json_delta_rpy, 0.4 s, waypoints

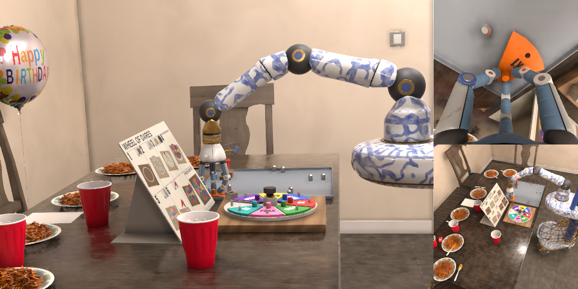R 670 10 790, 0 0 -100, -19 98 0, 22, tips 0 -19 146, 17 10 147, -16 10 147. Base. Camera 304 2194 1292, 16 -97 -16, -99 -15 -5

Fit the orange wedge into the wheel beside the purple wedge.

{"arm": {"position": {"x": 0.0, "y": 0.1, "z": 0.3}, "rotation": {"roll": 0.0, "pitch": -0.1, "yaw": 0.0}, "grip": 0.07, "thumb": {"thumb_x": 0.0, "thumb_y": 6.6, "thumb_z": 0.6}, "index": {"index_x": -4.1, "index_y": -3.1, "index_z": 0.0}, "middle": {"middle_x": 6.1, "middle_y": -3.6, "middle_z": 0.1}}, "base": {"forward": 0.2, "left": 0.0, "turn_left": 0.0}}
